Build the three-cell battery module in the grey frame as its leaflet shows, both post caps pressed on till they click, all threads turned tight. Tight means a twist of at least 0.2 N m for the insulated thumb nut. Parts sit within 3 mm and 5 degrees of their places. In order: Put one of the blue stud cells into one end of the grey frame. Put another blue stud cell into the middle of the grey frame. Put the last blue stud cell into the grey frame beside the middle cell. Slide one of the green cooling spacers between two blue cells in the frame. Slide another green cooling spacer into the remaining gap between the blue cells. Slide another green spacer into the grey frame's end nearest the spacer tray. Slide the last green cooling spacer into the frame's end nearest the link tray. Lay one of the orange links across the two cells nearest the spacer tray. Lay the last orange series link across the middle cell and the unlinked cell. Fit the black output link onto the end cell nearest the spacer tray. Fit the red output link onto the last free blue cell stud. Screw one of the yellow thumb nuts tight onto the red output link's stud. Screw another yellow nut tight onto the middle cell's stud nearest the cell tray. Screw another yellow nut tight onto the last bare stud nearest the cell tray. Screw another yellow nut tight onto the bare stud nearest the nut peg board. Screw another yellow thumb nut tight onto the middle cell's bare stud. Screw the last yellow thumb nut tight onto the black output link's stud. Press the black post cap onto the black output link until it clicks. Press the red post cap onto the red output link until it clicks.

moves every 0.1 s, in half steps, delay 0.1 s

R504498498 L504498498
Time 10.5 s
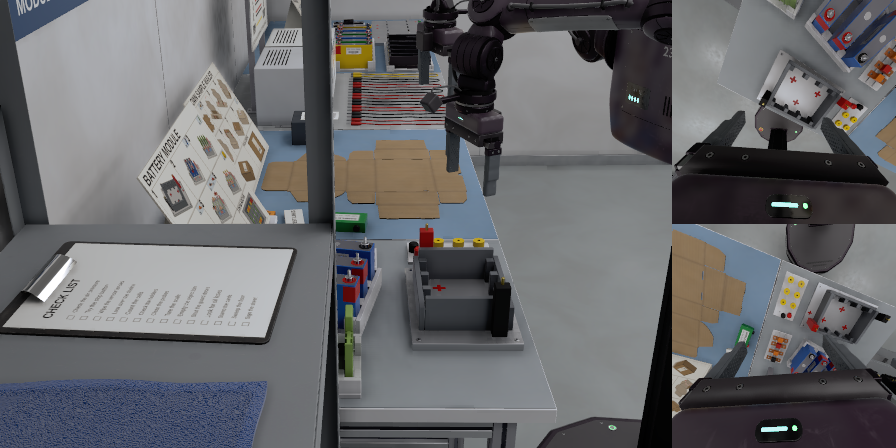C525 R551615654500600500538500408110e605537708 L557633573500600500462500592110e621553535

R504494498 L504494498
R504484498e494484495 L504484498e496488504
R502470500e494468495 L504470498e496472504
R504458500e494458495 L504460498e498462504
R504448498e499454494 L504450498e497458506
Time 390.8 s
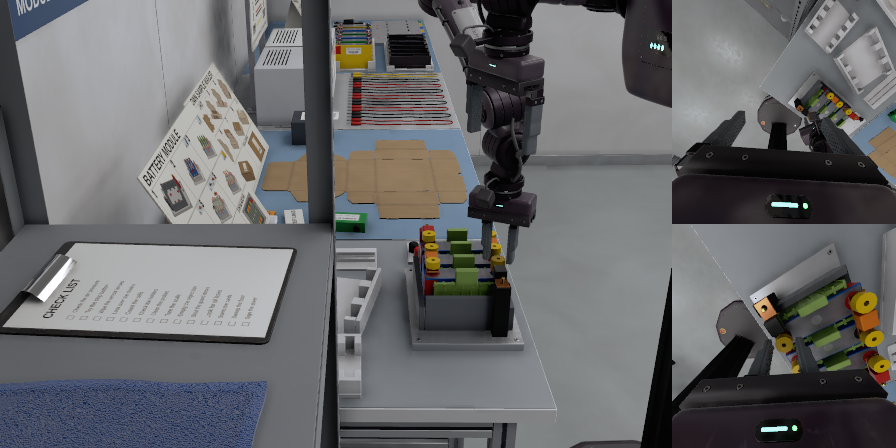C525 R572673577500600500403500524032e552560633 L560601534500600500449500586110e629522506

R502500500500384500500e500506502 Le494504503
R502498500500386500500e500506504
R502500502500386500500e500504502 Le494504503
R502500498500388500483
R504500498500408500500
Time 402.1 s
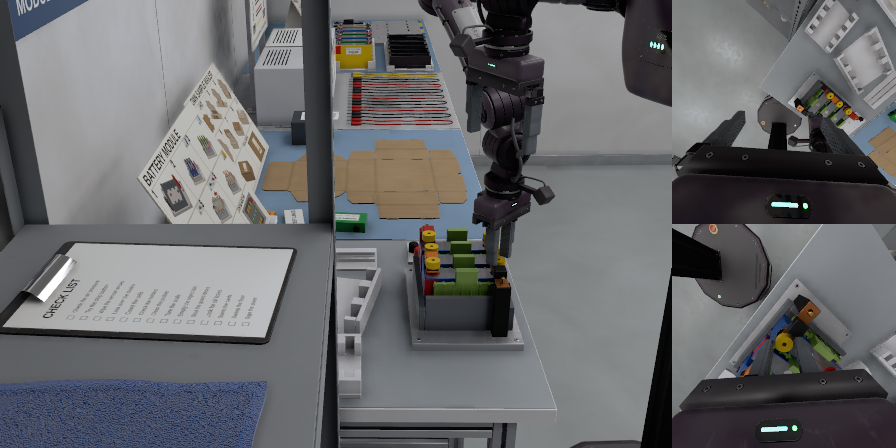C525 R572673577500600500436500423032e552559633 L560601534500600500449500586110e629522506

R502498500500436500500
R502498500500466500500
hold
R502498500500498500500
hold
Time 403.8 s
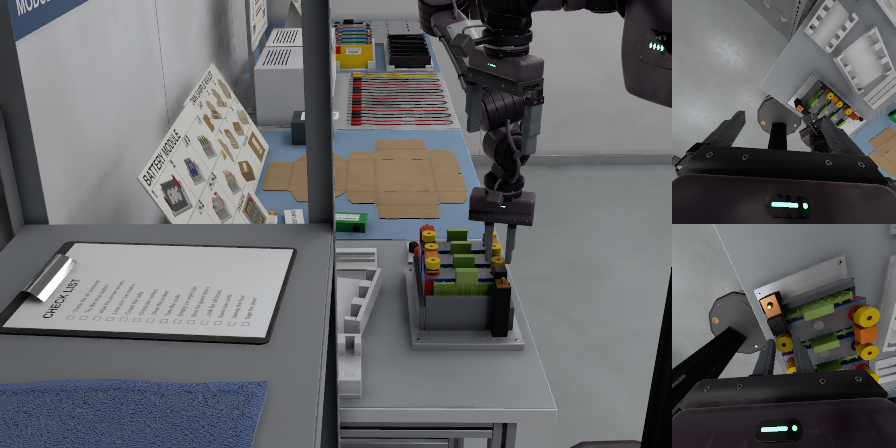C525 R572673577500600500408500538024e553571640 L560601534500600500449500586110e629522506

R504498498500614500500
R504498498500614500500
R504498498500614500500
R504498498500612500500
R504498498500612500500e504514502
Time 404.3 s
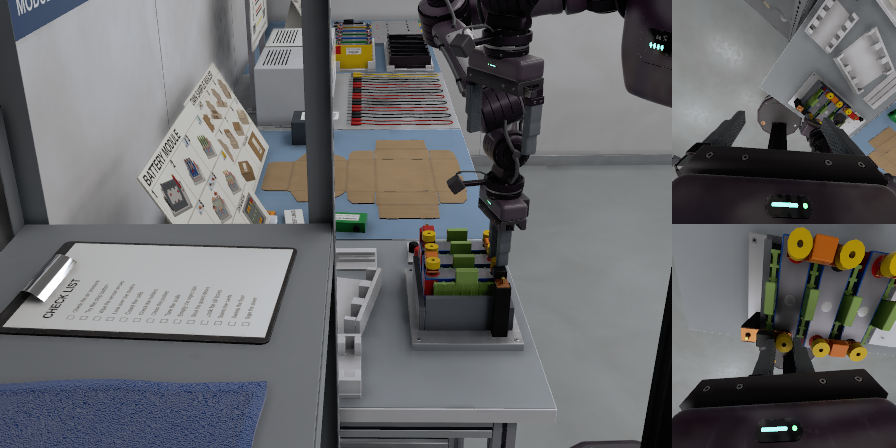C525 R572673577500600500492500600024e554577643 L560601534500600500449500586110e629522506

R504498498500614500500
R504498498500614500500e500500496
R504498498500614500500
R504498498500612500500e499496494
R504498498500612500500e499496494
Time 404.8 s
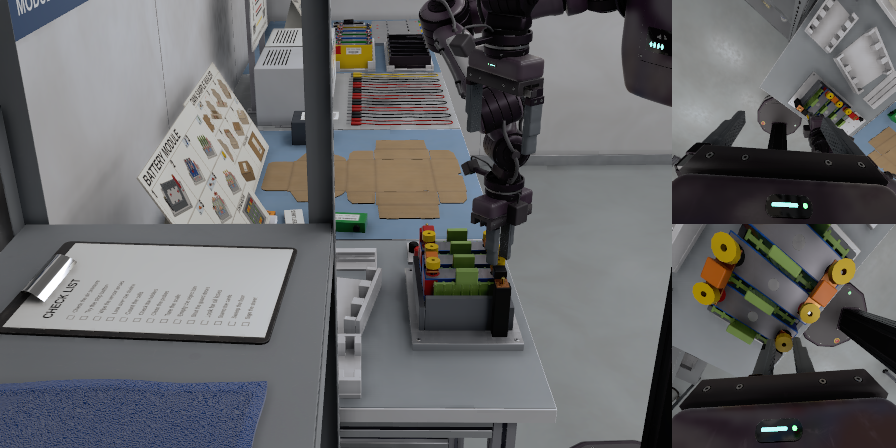C525 R572673577500600500584500553024e555580644 L560601534500600500449500586110e629522506

R504498498500612500500e500502496
R504498498500614500500e498498496
R504498498500614500500
R504498498500610500510e504512502
R504498498500590500508
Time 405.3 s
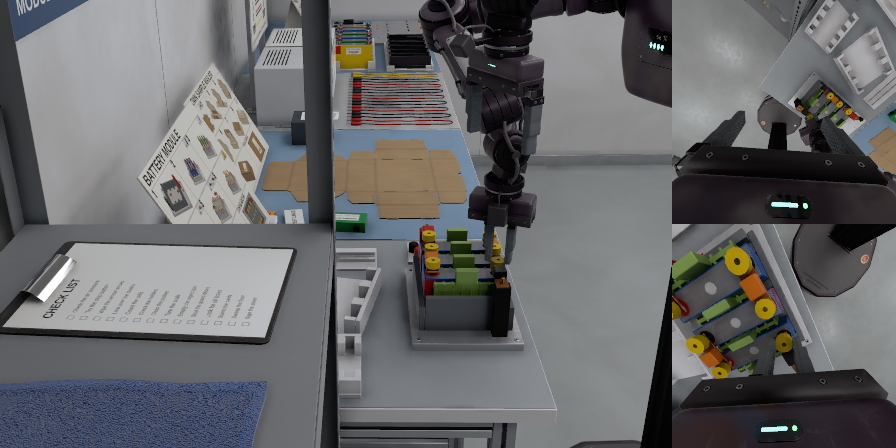C525 R572673577500600500587500450024e555579644 L560601534500600500449500586110e629522506

R500498496500558500500
R500498496500492500500
R500496496498432502500
R502496500500406502500e493478493
R504498502500402500500
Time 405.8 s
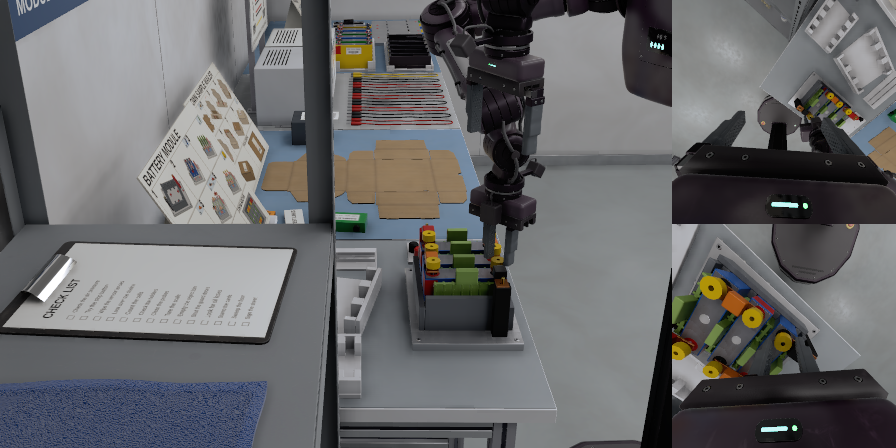C525 R572673577500600500576500435032e555580644 L560601534500600500449500586110e629522506

R504498500500402500500
R502498500500404500500
R502498500500422500500
R502500498500446500500
R502504500500472500500
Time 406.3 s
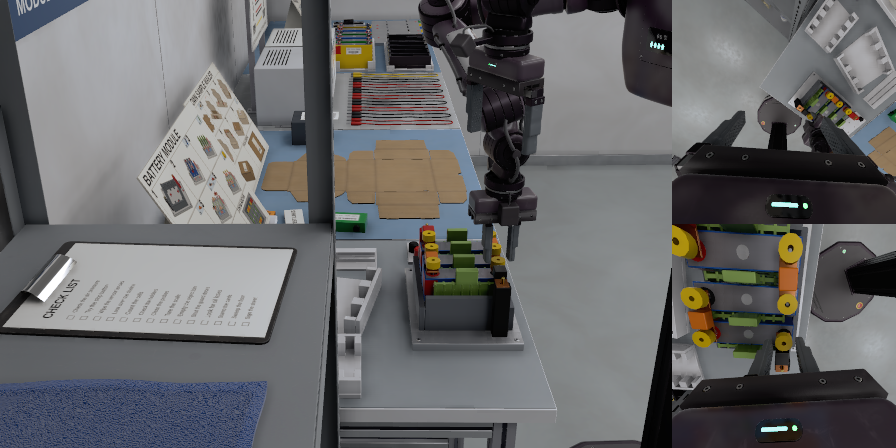C525 R572673577500600500599500517032e554576642 L560601534500600500449500586110e629522506

R502510500500492500500e499498492
R504510500
R504506500500500502483
hold
R502500500500500500500
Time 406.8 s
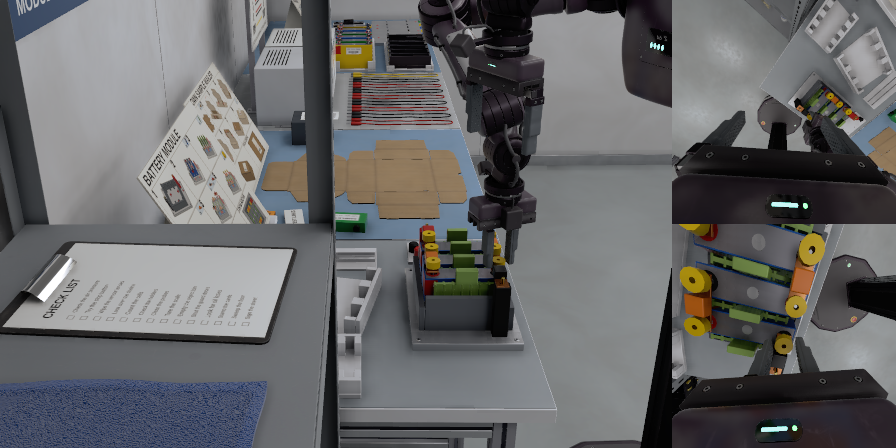C525 R572675577500600500595500530032e554576641 L560601534500600500449500586110e629522506

hold
hold
hold
R502498498500504500500
R502498498500524500500
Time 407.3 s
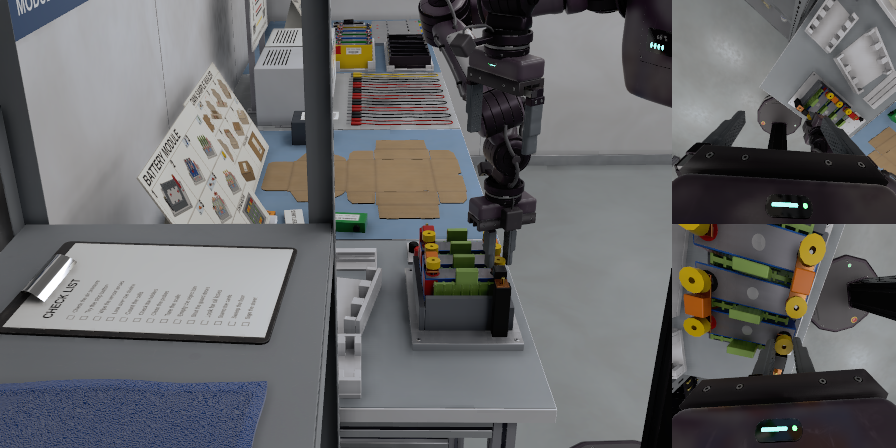C525 R572675577500600500596500529025e554576642 L560601534500600500449500586110e629522506

R502498498500544500500
R502498498500544500500
R502498498500538500500
R504498498500528500500
R504498498500518500500
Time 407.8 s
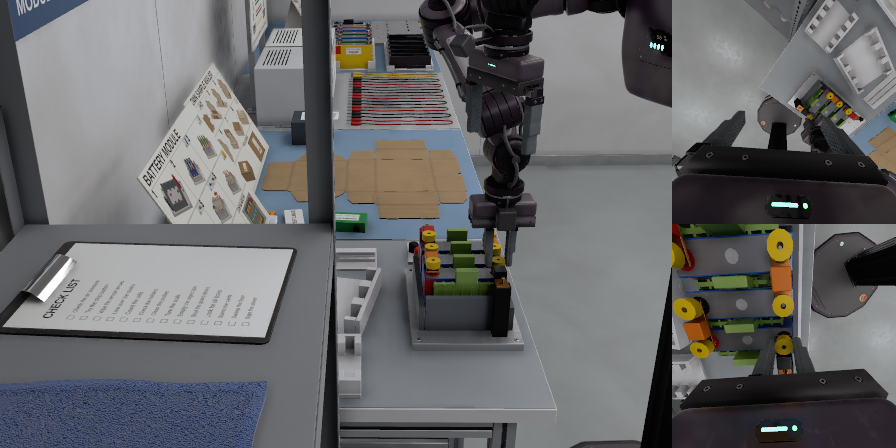C525 R572675577500600500600500495025e554578643 L560601534500600500449500586110e629522506

hold
hold
R504498498500520500500
R504498498500538500500
R504498498500536500500
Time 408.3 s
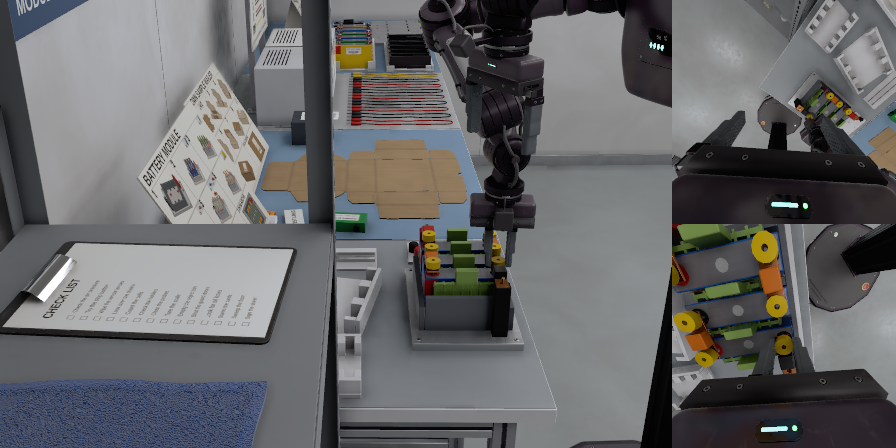C525 R572675577500600500598500480025e555579643 L560601534500600500449500586110e629522506

R504498498500526500500
R504498500500514500500
R504498500500506500500
hold
hold
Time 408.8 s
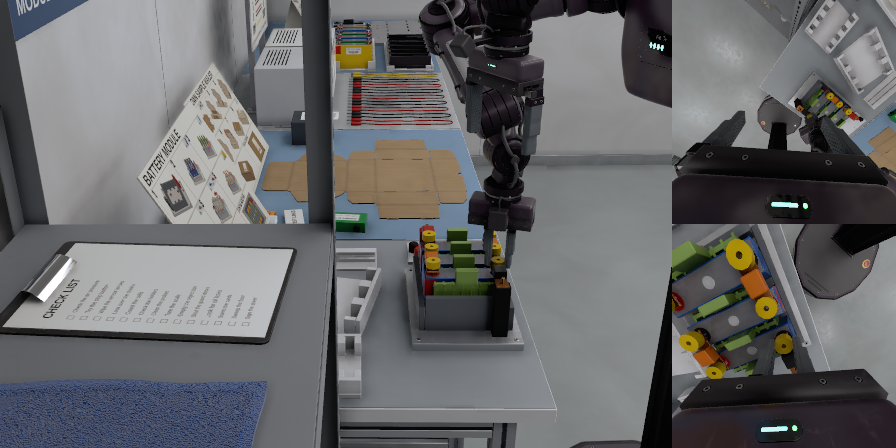C525 R572675577500600500594500465025e555580643 L560601534500600500449500586110e629522506

R504498500500500500510
R504498500500500500508
hold
hold
hold
hold
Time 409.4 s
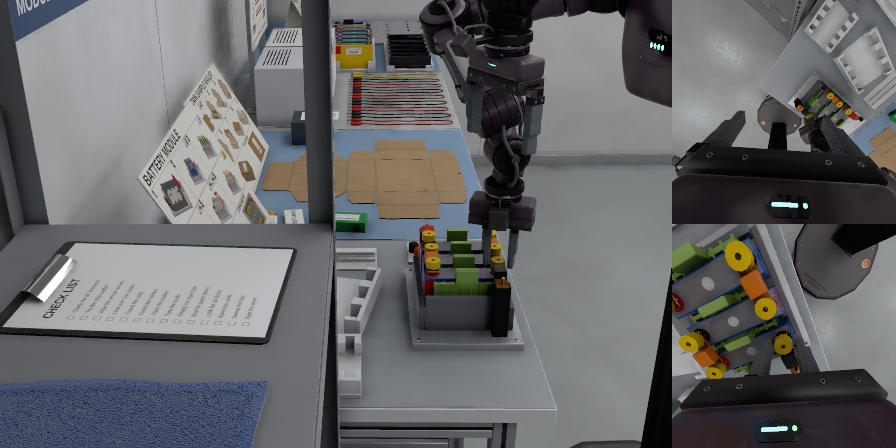C525 R572675577500600500594500465032e555580643 L560601534500600500449500586110e629522506

R502498500500474500500e497488492
R502498500500428500500
R502498500500408500500
R504500500500422500500
R504500500500452500482
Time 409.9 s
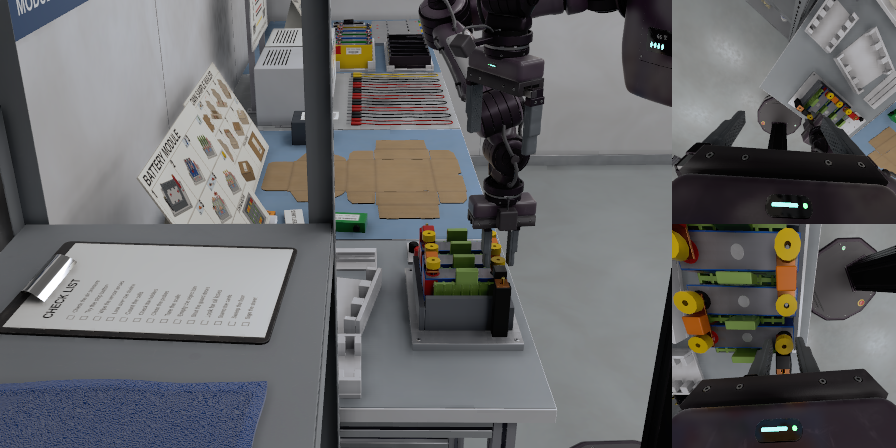C525 R572675577500600500599500515032e554577642 L560601534500600500449500586110e629522506

R502498498500480502500
hold
R502498500500500500500
hold
hold
R502498500500512500500
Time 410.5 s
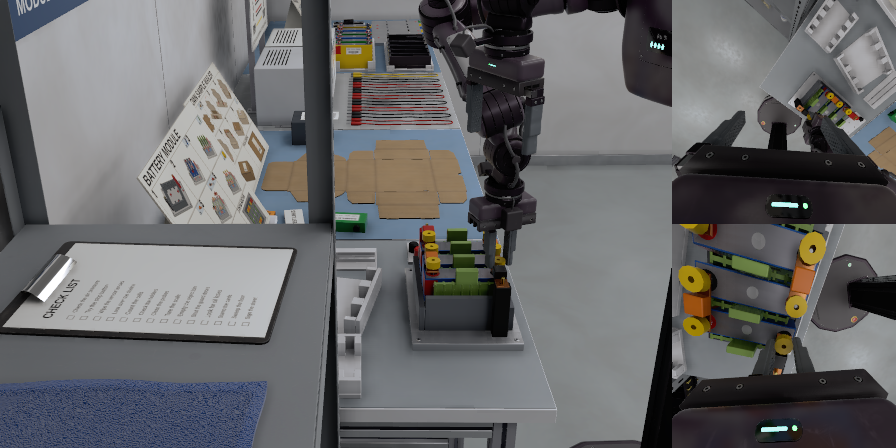C525 R572676577500600500595500530025e554576642 L560601534500600500449500586110e629522506

R502498500500532500500e500500496
R502498500500546500500
R504498500500550500500
R502498500500550500500
R504498500500550500500
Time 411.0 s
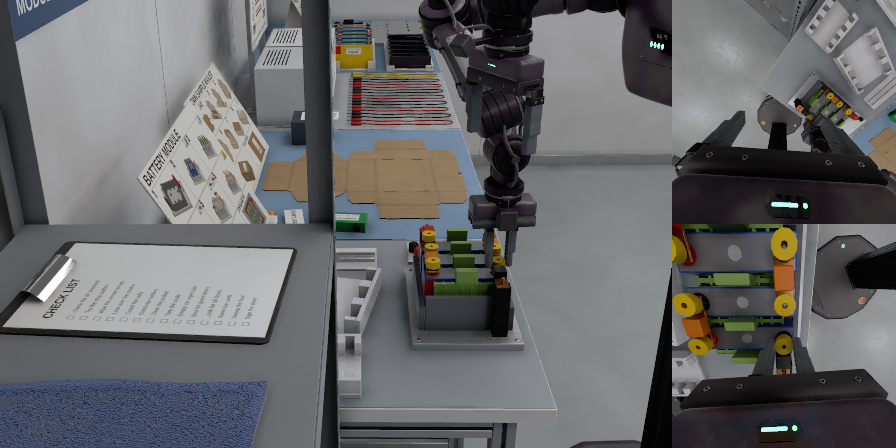C525 R572676577500600500600500501025e554577642 L560601534500600500449500586110e629522506

R504498500500544500500
R504498498500534500500
R504498498502524500500
hold
R504498498500506500500
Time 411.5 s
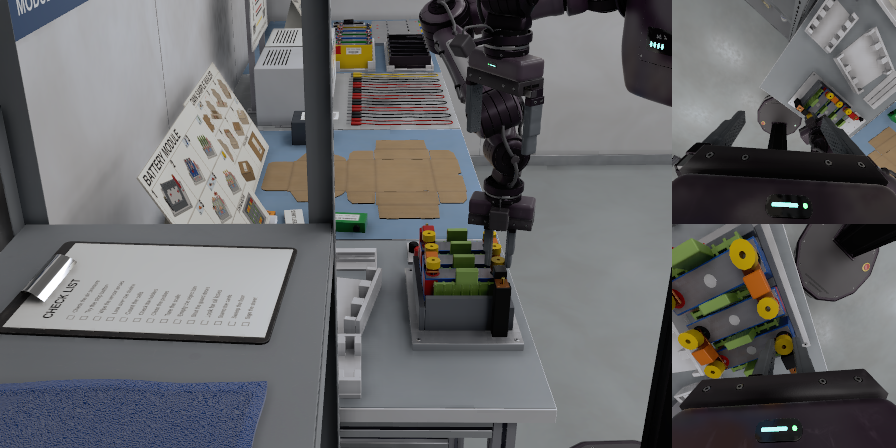C525 R572675577500600500594500467025e555580643 L560601534500600500449500586110e629522506

hold
hold
R504498500500502500510
R504498500500502500507
hold
hold
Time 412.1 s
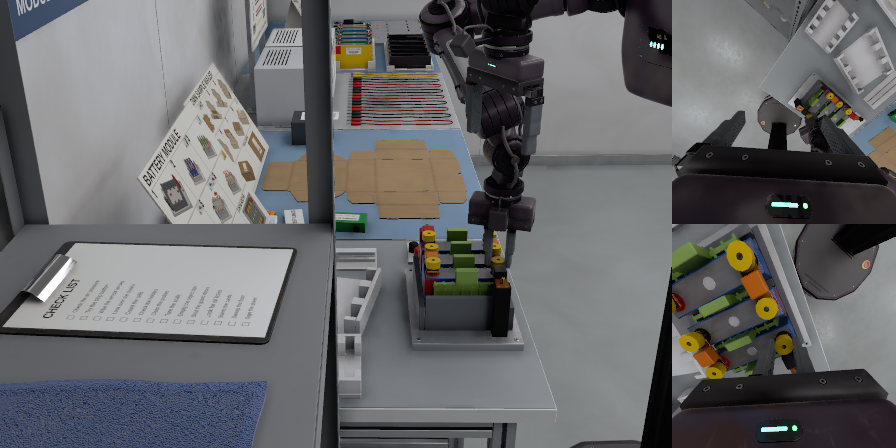C525 R572676577500600500594500465026e555580643 L560601534500600500449500586110e629522506

hold
hold
R502494498
R502484498
R500476504
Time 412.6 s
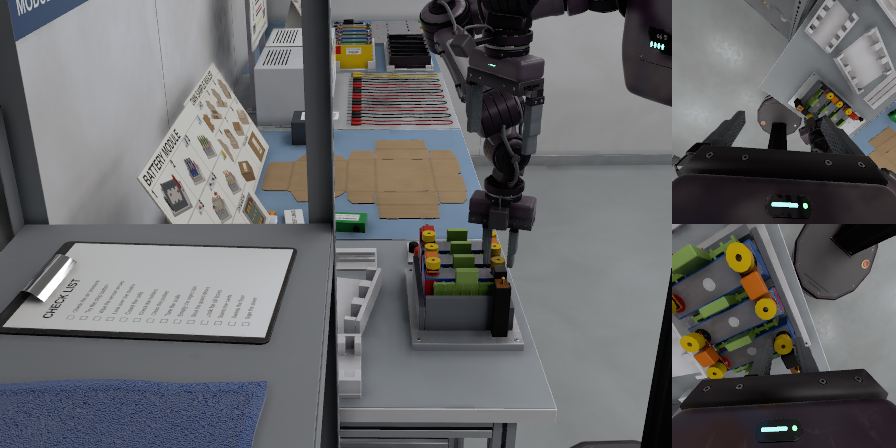C525 R572675577500600500593500464032e555580643 L560601534500600500449500586110e629522506

R496472516500496500500e495476514
R488478539500492500500e495462532
R473490570500490500500e502462562
R462498597500486500500e515470594
R457500614500482500500e529474611
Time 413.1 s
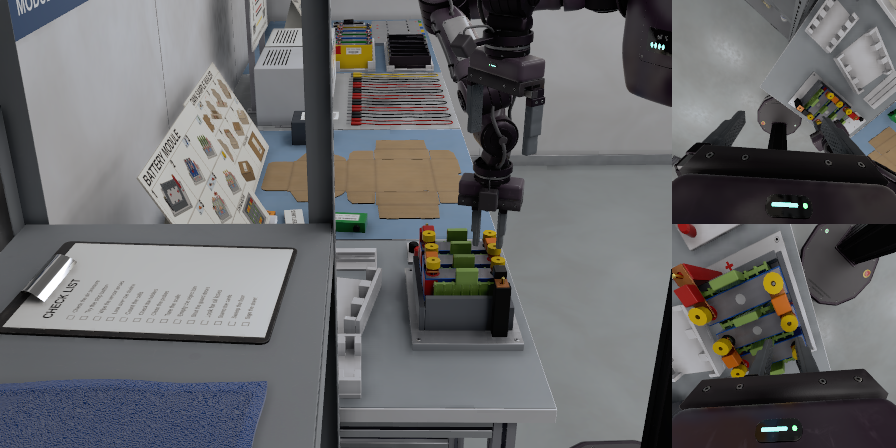C525 R567670589500600500596500471032e554572652 L560601534500600500449500586110e629522506

R452498622500480500500e545480617
R452498624500478500500
R452506624500478500500
R452516622500480500500
R452538620502480500500
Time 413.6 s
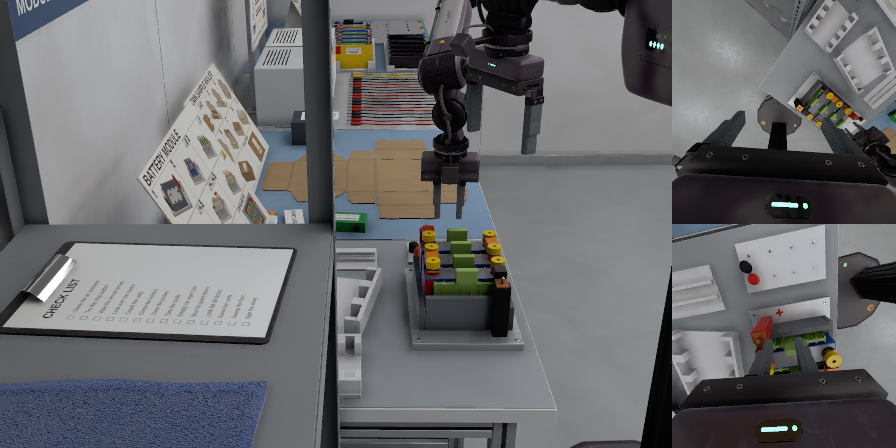C525 R552672626500600500600500492032e571565688 L560601534500600500449500586110e629522506

R454562616502480502500
R460570603500482502500
R470562577500488502500
R483544547500492502500
R494520518
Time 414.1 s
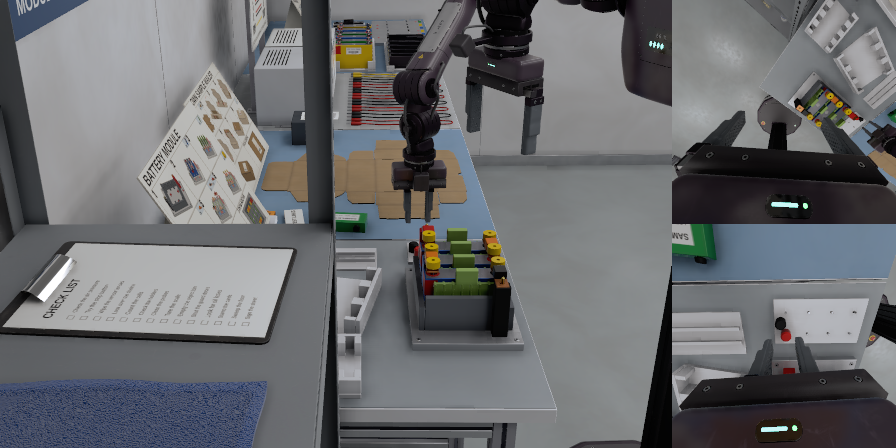C525 R541688651500600500600500506032e576567692 L560601534500600500449500586110e629522506

R500504504
hold
hold
hold
R502502500
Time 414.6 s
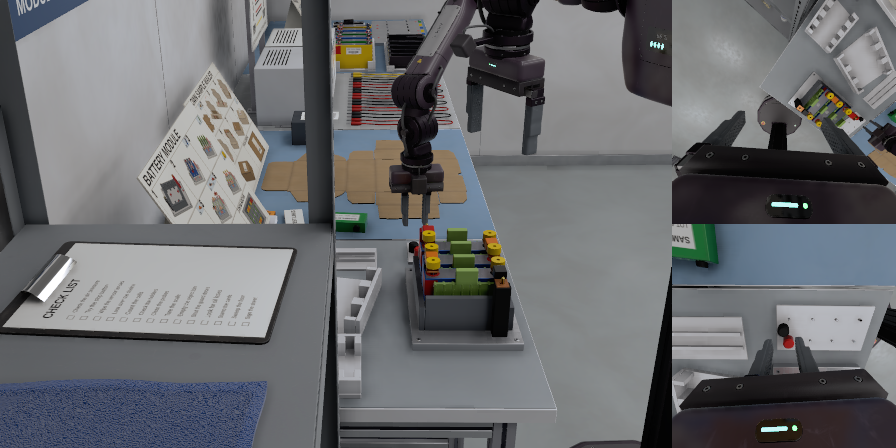C525 R541689651500600500600500506032e576567692 L560601534500600500449500586110e629522505

R502510500
R502528500
R502542500e475520471
R502548498e471518467
R500546498500500500500e475524467
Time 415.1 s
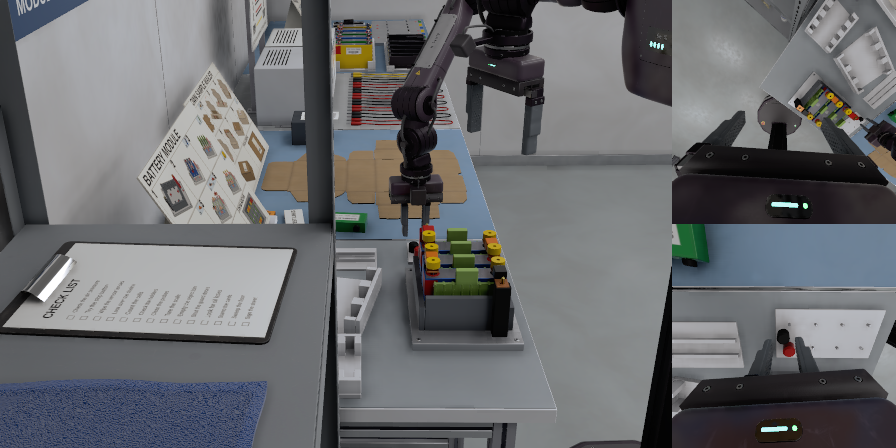C525 R541697652500600500600500506032e573569689 L560601534500600500449500586110e629522506

R502532500
R504516500
R504504498
hold
hold
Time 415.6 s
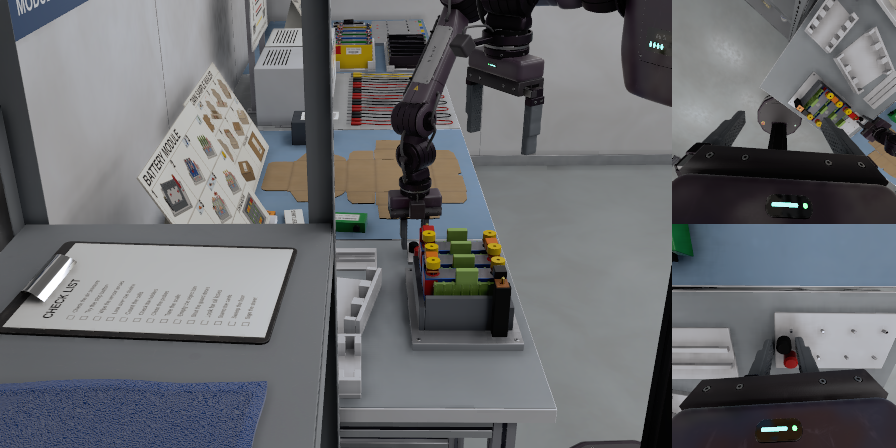C525 R541703652500600500600500506032e570573685 L560601534500600500449500586110e629522506

R502498500500500500478
hold
hold
hold
hold
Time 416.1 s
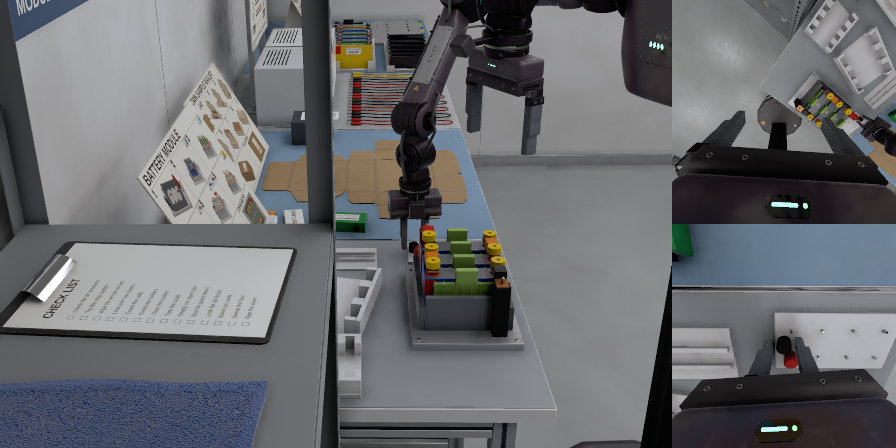C525 R541704652500600500600500506028e570573685 L560601534500600500449500586110e629522506

hold
hold
hold
R502492498
R502482498
R505456494
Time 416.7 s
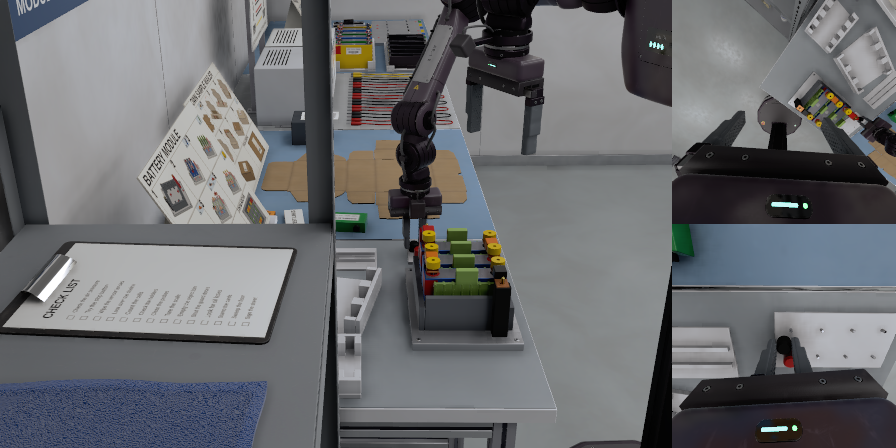C525 R541702652500600500600500506021e571572686 L560601534500600500449500586110e629522506

R508430485
R518406460
R529392428500502500500
R538390399
R544398380502504498500
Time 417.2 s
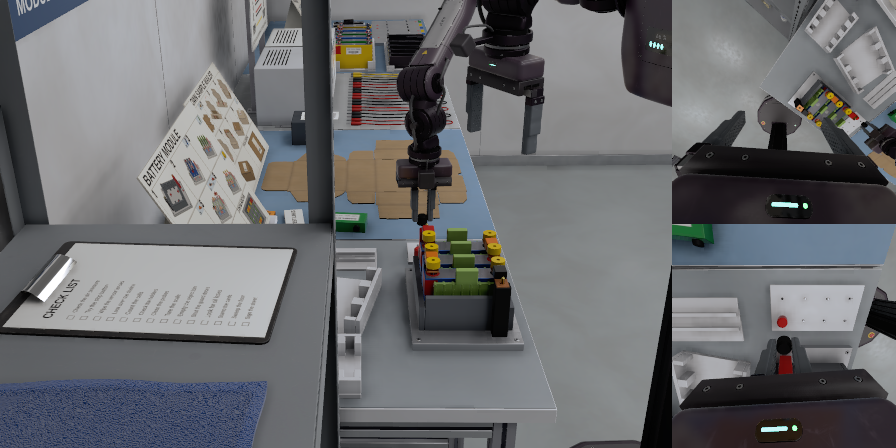C525 R546677637499600499600501505021e575565691 L560601534500600500449500586110e629522506

R547424370502504498500e444500438
R547450368500504498500e434504417
R547474370500504498500e432510397
R549490372500504500500e437514381
R549496370e448520374
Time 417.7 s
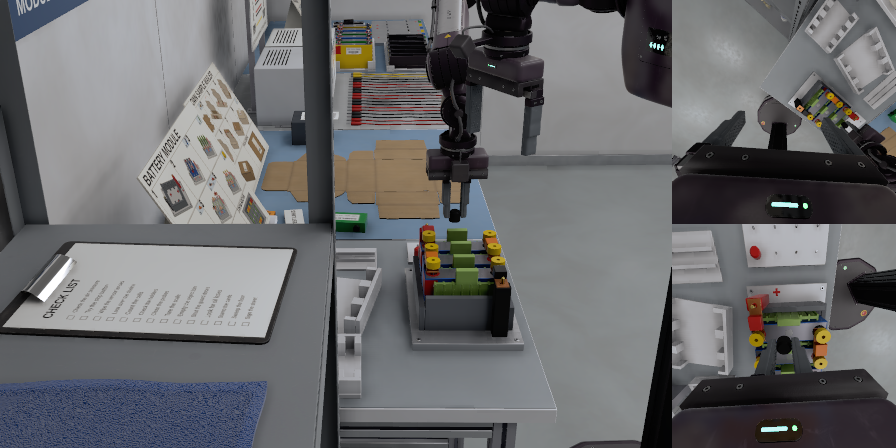C525 R557665604500600501600500501021e562566675 L560601534500600500449500586110e629522506

R549498370500504500500e461522370
R550500374e473510365
R546502382498504500500e487500368
R535516407e498506397
R524528436e507522426
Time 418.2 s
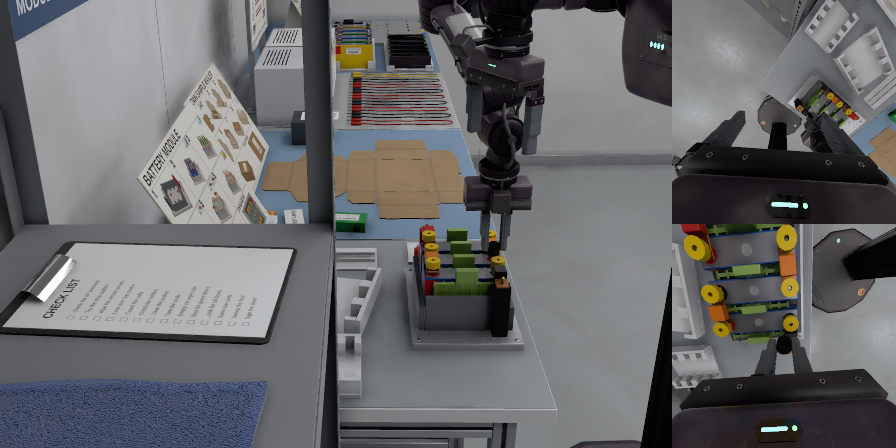C525 R570666568500600500600500497021e553570634 L560601534500600500449500586110e629522506

R515522465
R507512489
R502504500500500502500
hold
hold
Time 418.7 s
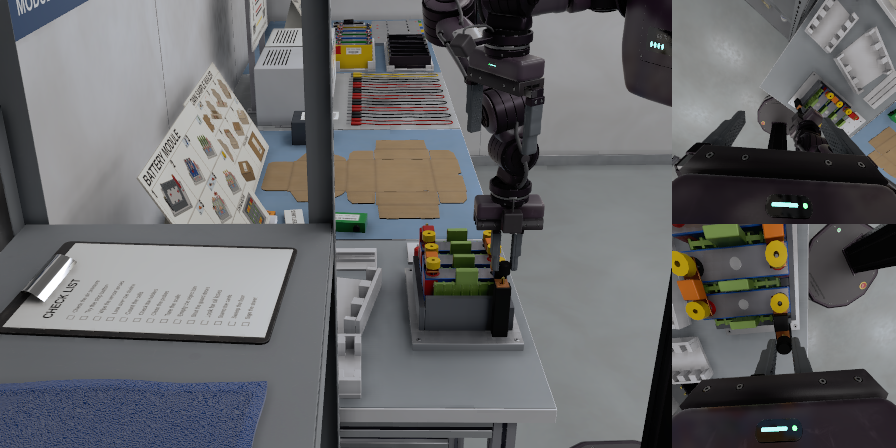C525 R572670564500600500600500497021e553572628 L560601534500600500449500586110e629522506

hold
R502502500
R502506502500502500500
R502508502
R502510500
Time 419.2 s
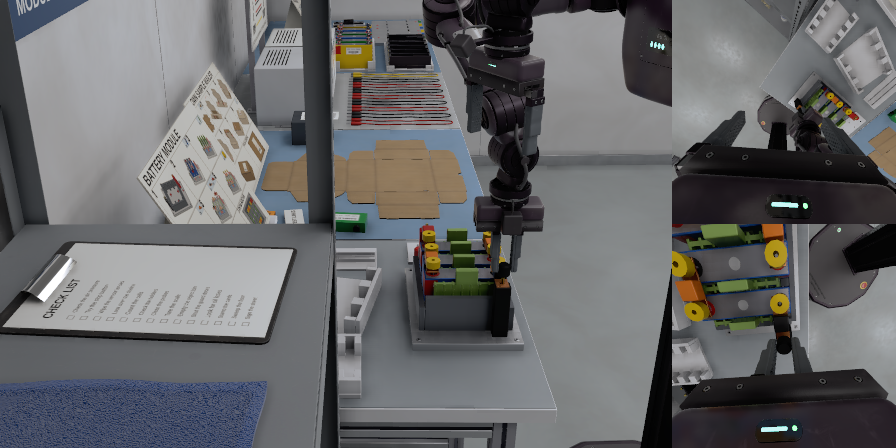C525 R572671564500600500600500496021e554573628 L560601534500600500449500586110e629522506

R502510500
R504510500
R502510500
R502510500
R502510500
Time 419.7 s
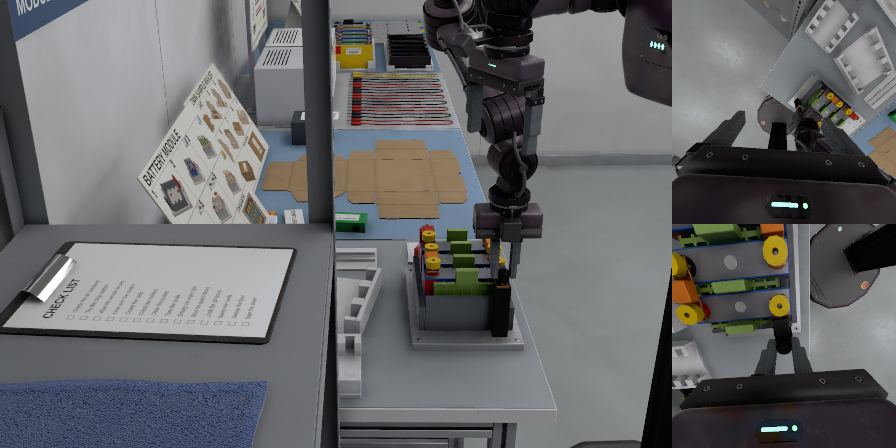C525 R572674564500600500600500496021e554574628 L560601534500600500449500586110e629522506

R502508500
R502510500
R502512500
hold
R502510500
R502506500
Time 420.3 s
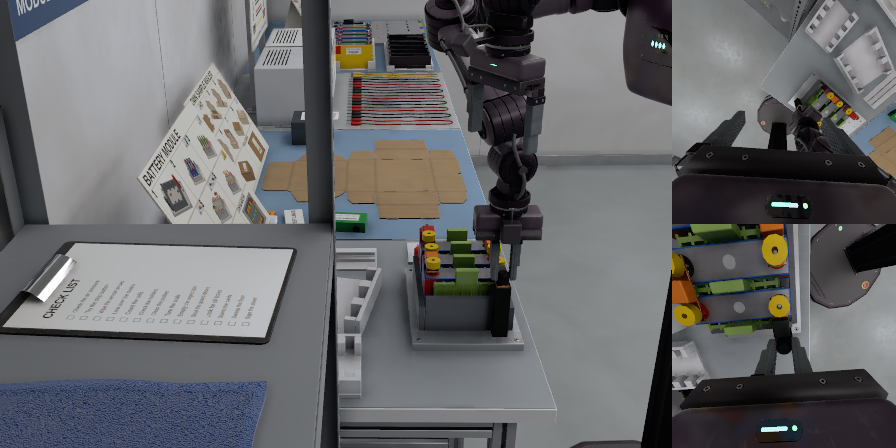C525 R572675564500600500600500496021e554575628 L560601534500600500449500586110e629522506

R502500500
R502496500
R502494500
hold
hold
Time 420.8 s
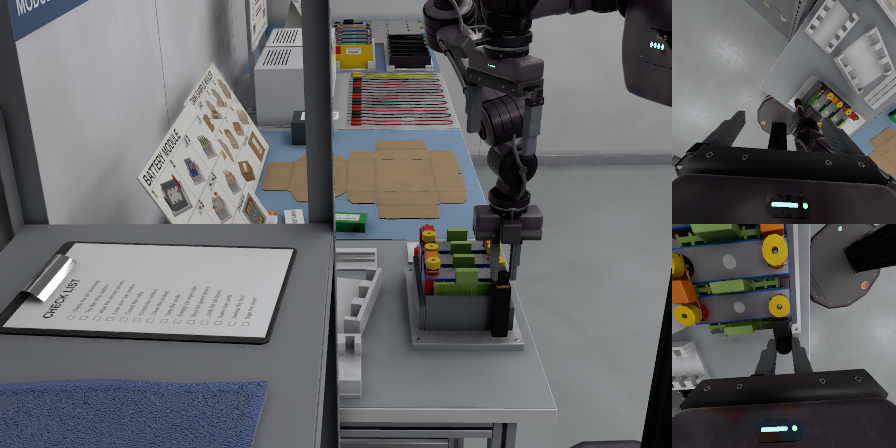C525 R572675564500600500600500497021e554575628 L560601534500600500449500586110e629522506

R502492500500500500510
hold
hold
hold
hold
R504500500
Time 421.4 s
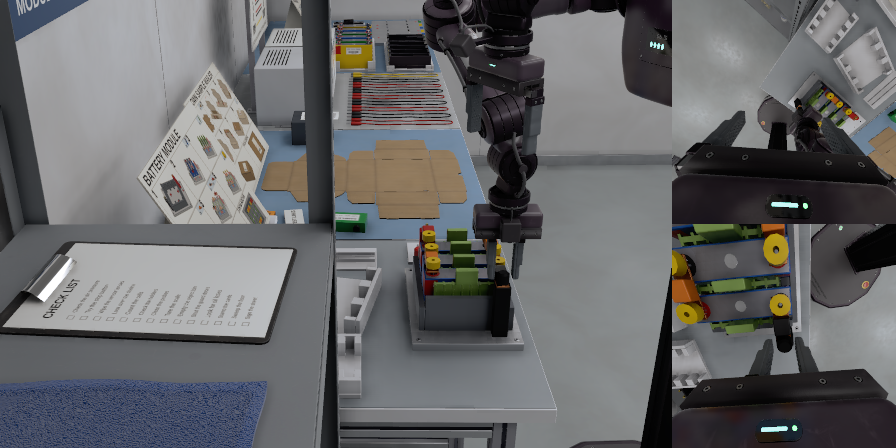C525 R571674564500600500600500497031e554575628 L560601534500600500449500586110e629522506

R502496500
R502486500
R501478506
R499474514
R490478537
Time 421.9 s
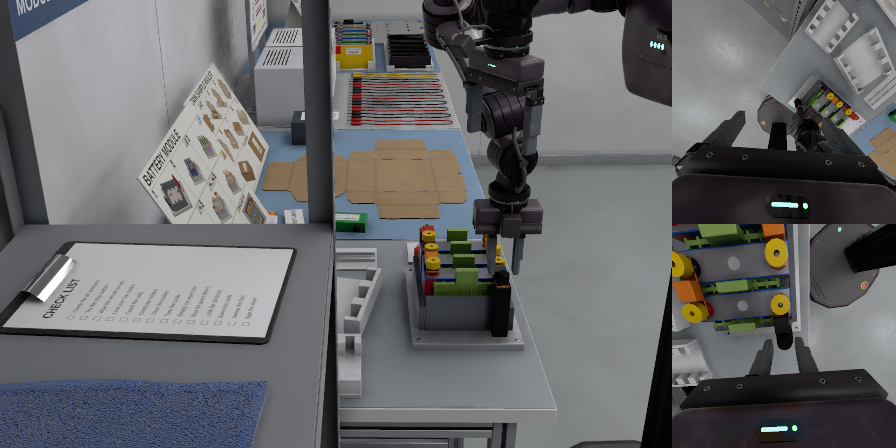C525 R571671564500600500600500496031e554573629 L560601534500600500449500586110e629522506

R479490568e494480564
R471498594500498500500
R463498613
R460500625
R460500625500498500500
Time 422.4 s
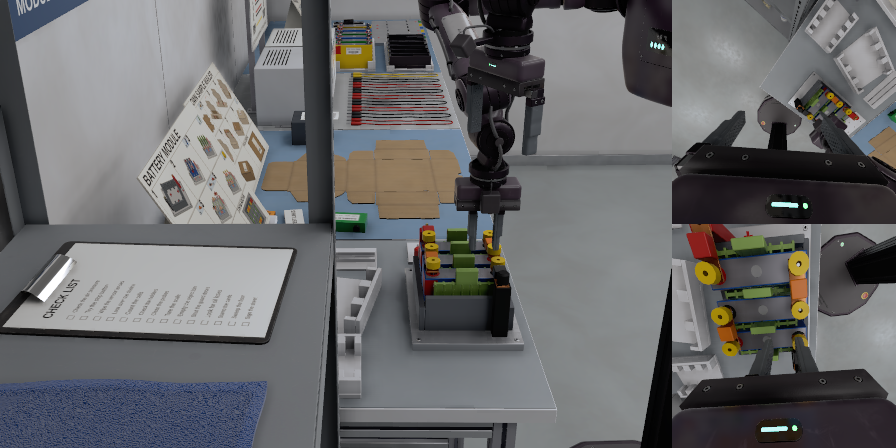C525 R563669588500600500600500497031e555568658 L560601534500600500449500586110e629522506

R460498623
R460498623e550480601
R462508623502498500500e554480590
R462524621
R462546617
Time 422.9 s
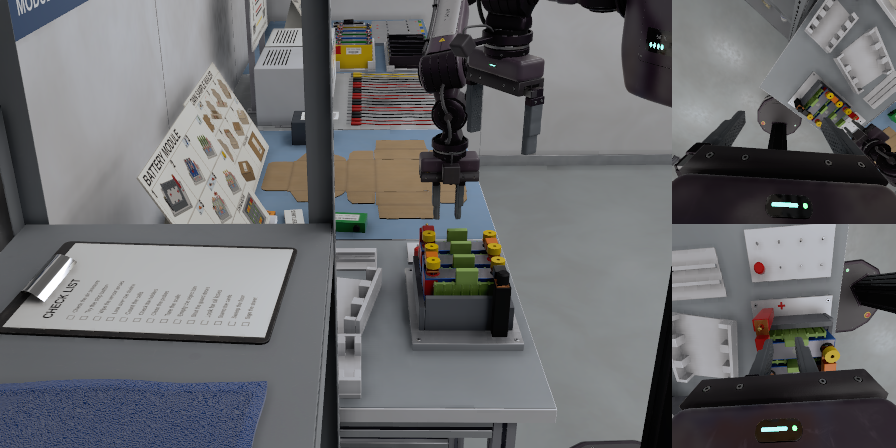C525 R552670619500600500600500499031e567564682 L560601534500600500449500586110e629522506

R466568605500498500500
R474572580
R483560549
R494540523
R499518506
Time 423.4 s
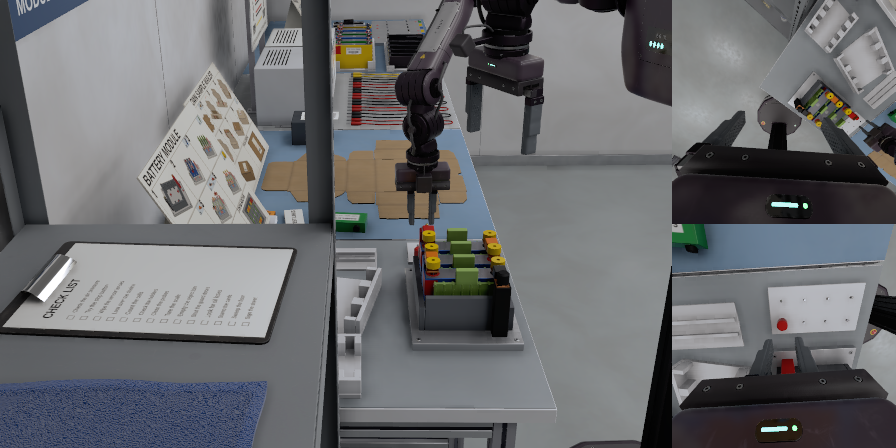C525 R543688645501600500600499500031e573566690 L560601534500600500449500586110e629522506

R502504498
hold
R504498500
hold
hold
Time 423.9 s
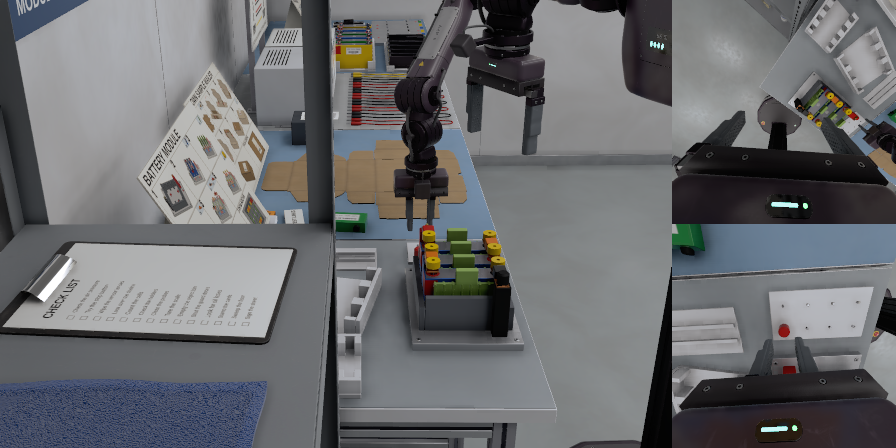C525 R543689645500600500600500500031e573567689 L560601534500600500449500586110e629522506

R504502500
R504510500
R504526500
R504542498
R502550498
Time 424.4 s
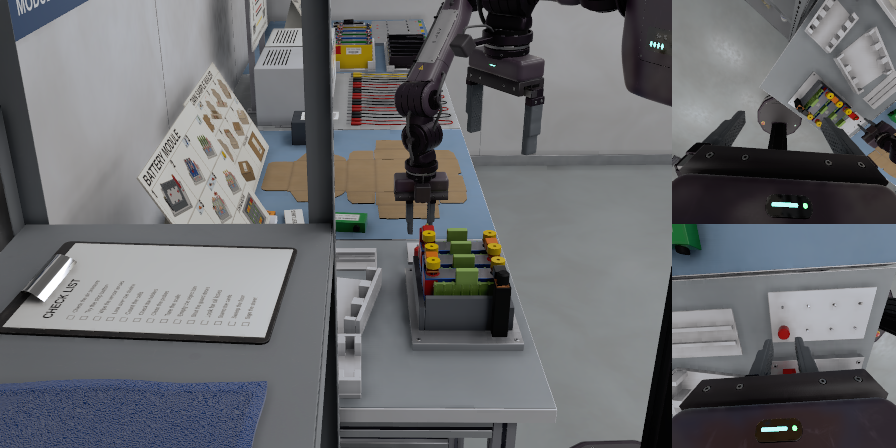C525 R543694645500600500600500500031e571569686 L560601534500600500449500586110e629522506

R502548500e477520468
R504532500
R502514498
R504504500
hold
